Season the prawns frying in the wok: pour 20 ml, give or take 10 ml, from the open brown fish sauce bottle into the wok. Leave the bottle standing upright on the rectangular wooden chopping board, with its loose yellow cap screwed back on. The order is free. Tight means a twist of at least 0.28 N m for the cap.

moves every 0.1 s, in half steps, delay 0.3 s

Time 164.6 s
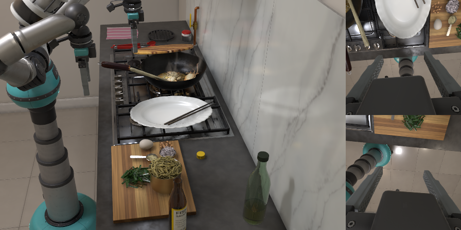C533 R431654534501600500515500401080e375616503 L462658620500600500516500401080e414611666

hold
R500500502
R504504512506500501500
R506508527514502502500
R510512543523504503500
R512512561533506504500
R512510579543510508500e528528484
R511504595552516513500e534536481
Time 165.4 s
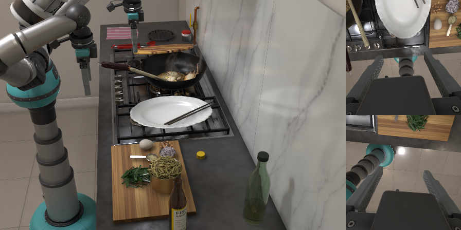C533 R431655537500600505514505401080e376617502 L462658620500600500516500401080e414611666

R510494606559520520500e536542481
R508478610568524527500e536550481
R512456609575530536500e534558479
R517432599581536548500e532566480
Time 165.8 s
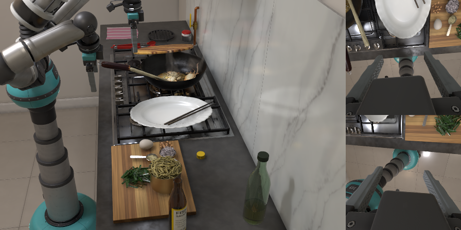C533 R434657554495594535505535407080e381622500 L462658620500600500516500401080e414611666

R529410581585538561500e528574480
R545394553588540573500e524582483
R567386515592542587500e514590484
R587388472595540596500e500592486
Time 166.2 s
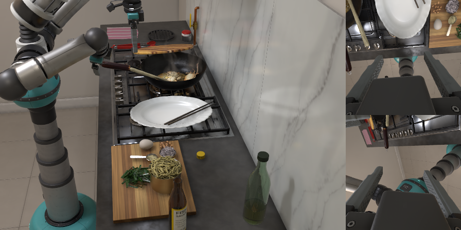C533 R436648576487559579472575439080e389633496 L462658620500600500516500401080e414611666

R609404427597536606500e491594489
R628434384600530614500e481592492
R639480349602526616500e467588496
R654536335594528615500e466564498
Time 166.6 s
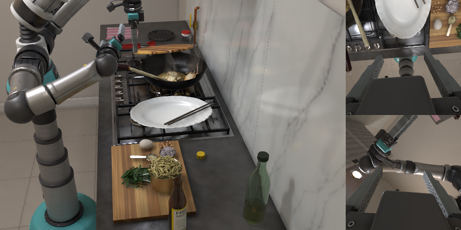C533 R450625581499491600418557505080e392650492 L462658620500600500516500401080e414611666

R655568332585526612500e474536499
R633570327586522604500e482522500
R598566322595520592500e480522501
R566576324601518581500e474518499
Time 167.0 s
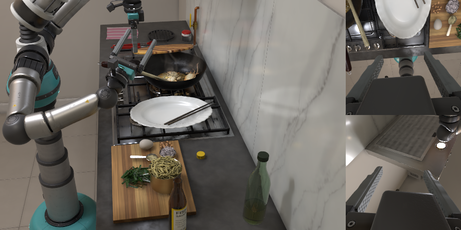C533 R479619551550447569414461532080e386667491 L462658620500600500516500401080e414611666

R539592339602516573500
R520600360599516566500
R500602381596516558500e480520503
R485598403591516551500e480510501
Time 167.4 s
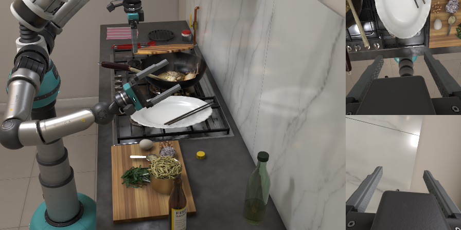C533 R502635514590465526466406490080e382671491 L461658620500600500516500401080e414611666

R476592423585514545500e480506501
R472582441578512538500e482504500
R468572460569512533500
R468560472558512529500
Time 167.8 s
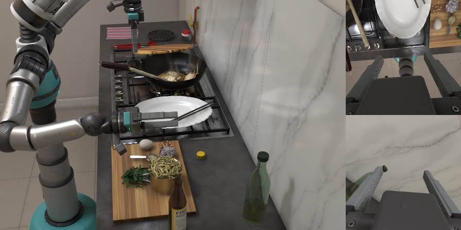C533 R503657489600499502501430429080e377673491 L462658620500600500516500401080e414611666

R471546482549510522500
R476536489539506517500e490498499
R483526492528504512500
R489516495517504508500
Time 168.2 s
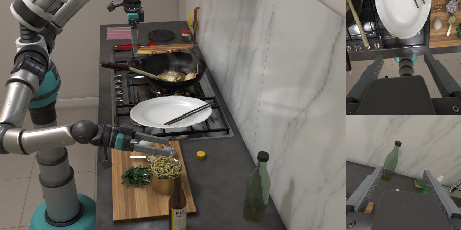C533 R496673479597524500506476403080e374675492 L462658620500600500516500401080e414611666

R496506499507502505500
hold
hold
R500502500 L498500502
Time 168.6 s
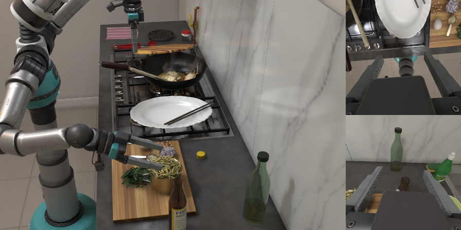C533 R492678477594533502503500400080e372675492 L462658620500600500516500401080e414611666

R496512501500502500500 L493498509500504498500
R490524503500506500500 L484494516499510494500
R485544506500510502500 L471490528501516490500
R479562507501512504500 L466488535500520486500
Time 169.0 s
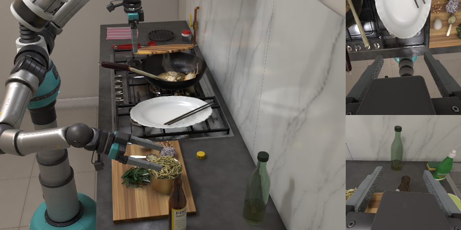C533 R492679477594534503503500400080e372675492 L461658620500600500516500401080e414611666

R473580508501516504500e468540516 L470490532500518488500
R469592510501520504500e469556524 L479492521501514492500
R469596510501520506500 L489496509
R471594510501520506500
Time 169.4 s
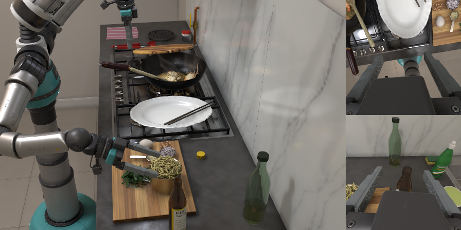C533 R489688478593536496496500400080e368679493 L456656626507600500505500400080e409609676

R473584510501518506500
R477572509501514504500
R483552506501510504500
R488534504500508502500
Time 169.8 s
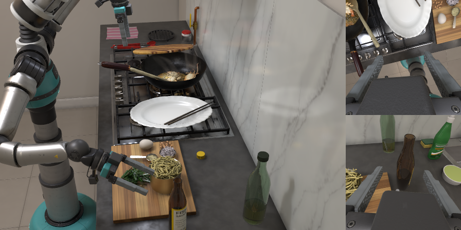C533 R483708479590540482481500402080e362692499 L453655628511599500498500400080e406608681

R496516501
R498506500
hold
hold
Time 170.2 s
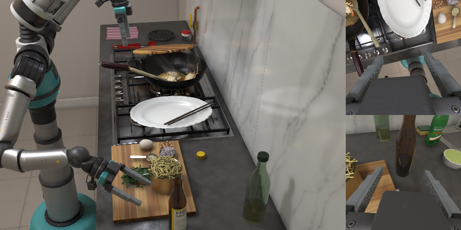C533 R479720481587542475472500404080e359702506 L453655628511599500499500400080e406608680

R510506497
R521512493
R535522489
R549532486500498498500
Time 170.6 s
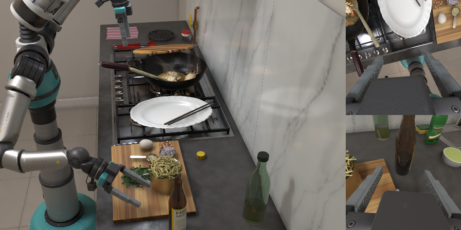C533 R478721481587542474472500404080e359702507 L453655628511599500499500400080e406608680

R562540480
R572540478498498498500
R578532480
R578522480500500498500
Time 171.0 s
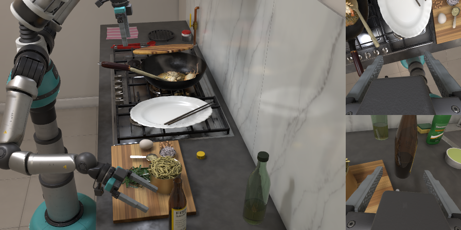C533 R486726478588541475472500404080e366703506 L453655629511599500499500400080e406608680

R566508481
R551502485
R537498491
R525498493
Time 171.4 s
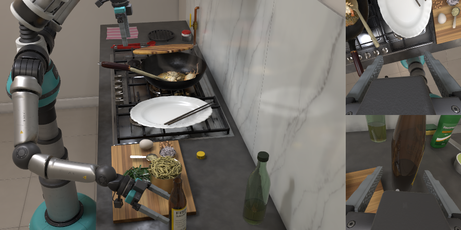C533 R502732473588540475473500404080e384702505 L453655628511599500499500400080e406608680

R514500496
hold
hold
hold
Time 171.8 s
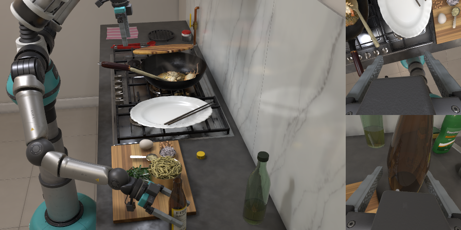C533 R510733471588539475472500404080e394699506 L453655629511599500499500400080e406608680

R500500500500500500460
R500500500500500500460
R500500500500500500460
R500500500500500500460
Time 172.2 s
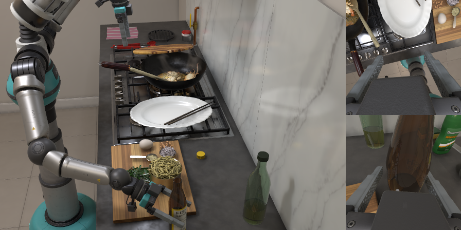C533 R511733470588540475472500404079e394698506 L453655629511599500499500400080e406608680

R500500500500500500460
R500500502500500500490
R500492500500500500490
R500480500500500500490 L500500502
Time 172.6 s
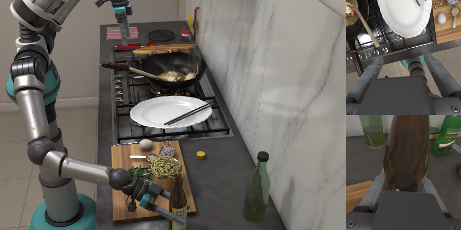C533 R511732470588540475472500404054e394698506 L453655628511599500499500400080e406608680

R500454502
R504426512500498500500
R510412529500496500500
R517410550500494498500
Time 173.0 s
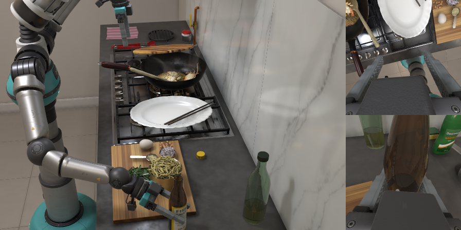C533 R511730470588540475472500404054e394698505 L454655629511599500499500400080e406608680

R523418570500494498500
R527428585500492500500
R528438593500490500500
R529442595500490498500
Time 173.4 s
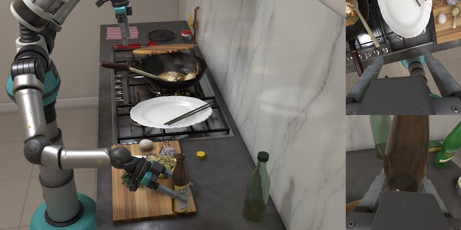C533 R513713479589540477475500403054e393694503 L453655629511599500499500400080e406608681

R531442595500490498500
R531440595500490500500
R529440595500490500500
R529440595500488498500
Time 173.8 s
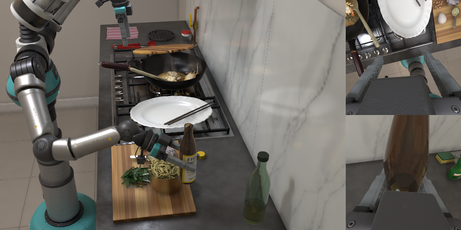C533 R519700498590540483481500402054e399695505 L453655629511599500499500400080e406608681

R527446597500488498500
R523452602498488498500
R516464607496488499500e543496535
R511478612496486497500
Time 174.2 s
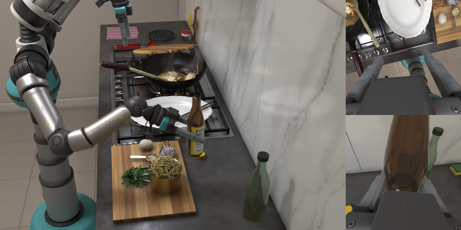C533 R526688519591540490489500401054e410694511 L453655629511599500499500400080e406608681

R505490612493486495500
R501498615491484495500
R499502615491484495500
R499504615491484495500
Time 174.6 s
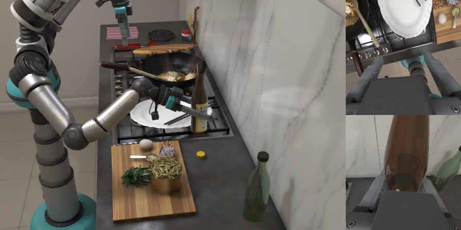C533 R529682542592538497498497400054e420693519 L453655629511599500499500400080e406608680

R499504615491484495500
R499504613491484495500
R499504613491484493500
R497506613491484495500
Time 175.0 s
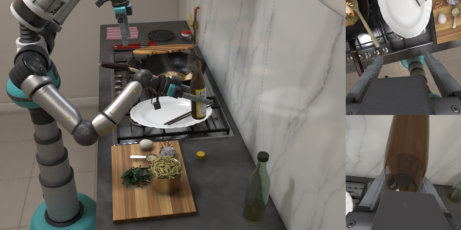C533 R530683566593535505509490401054e426697529 L453655629511599500499500400080e406608680

R497504613491486495500
R499504613491486495500e520496558
R499506613491484495500e518494558
R497504613491484495500e516492560
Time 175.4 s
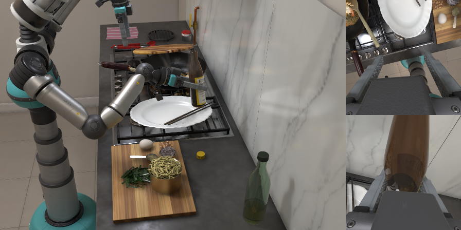C533 R530684591594532514520482404054e430699542 L454655629511599500499500400080e406608680

R495504614491484495500e515490565
R497504613491484495500e513486567
R497504613491486495500e511482569
R497504611491486493500
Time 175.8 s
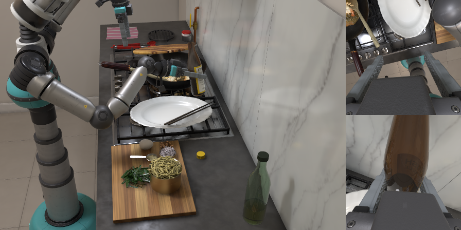C533 R530686616593530522530475408054e434698555 L454655629511599500499500400080e406608680

R495508612485484492500
R490512610478482487500
R485514597471484482500
R482520575465488478500
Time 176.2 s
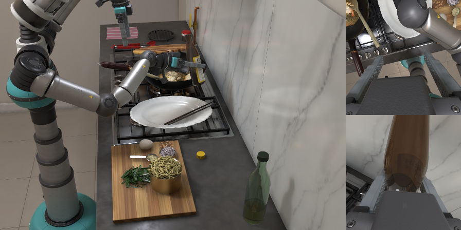C533 R530688640591528530538467414054e436694570 L454655629511599500499500400080e406609680

R481520557463490477500
R480520549462488475500
R483518543460490475500
R488518534461490477500
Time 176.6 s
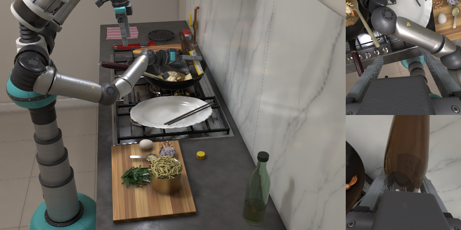C533 R527692659591523534540443428054e435691583 L453655629511599500499500400080e406609680

R493516523459490479500
R499516508459492479500
R502514500459494481500
R505514493462494485500
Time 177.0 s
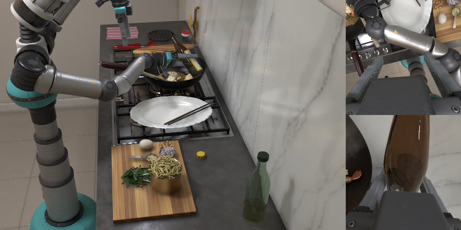C533 R524696668592516535533419452054e434689589 L453655629511599500499500400080e406609680

R507508491470494490500e511488491
R505506491479496493500e511488492
R503502496487498496500
hold
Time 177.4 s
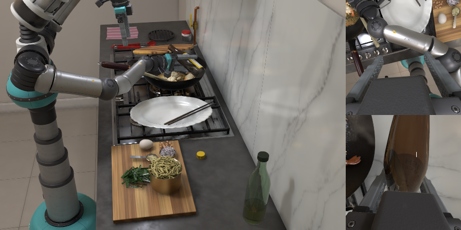C533 R525699668592515536524405480054e435688589 L453655629511599500499500400080e406609680

hold
hold
R498500500
hold
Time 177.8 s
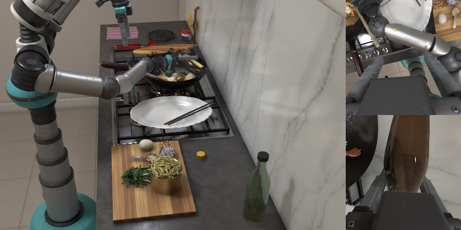C533 R526700667592516536521403488054e436686588 L453655629511599500499500400080e406609681

hold
R500498500496500499500
R500498500494500497500
R500500500491500495500
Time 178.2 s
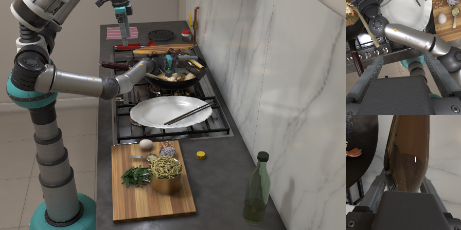C533 R526700667592516536521403487054e436686588 L454655629511599500499500400080e406609680

R500500500487498494500
R502496500485498494500
R502490500483498494500
R502484502483496494500
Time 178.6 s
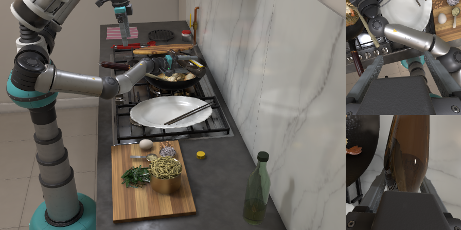C533 R526700667592515535519402493054e436686589 L453655629511599500499500400080e406609680

R502480502483496492500
R500480502485498494500
R500482502487498496500
R498488502492498497500
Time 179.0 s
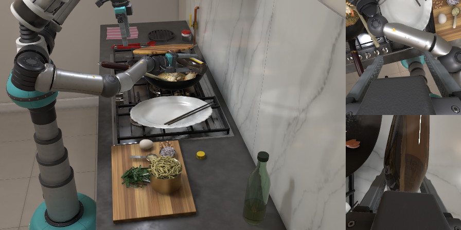C533 R526698667592516535515401505054e437684588 L453655629511599500499500400080e406609680

R500496498498500498500
hold
R500502498502500502500
R498512498511502505500
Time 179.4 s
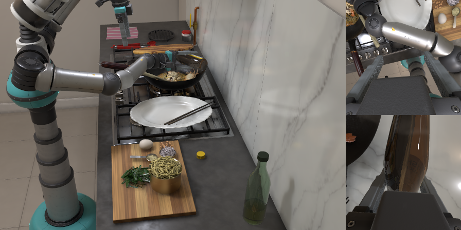C533 R526695668592516536511402514054e438682588 L453655629511599500499500400080e406608680

R498522498523504509500
R496520499536506513500
R494508499545506516500
R491496505547508518500
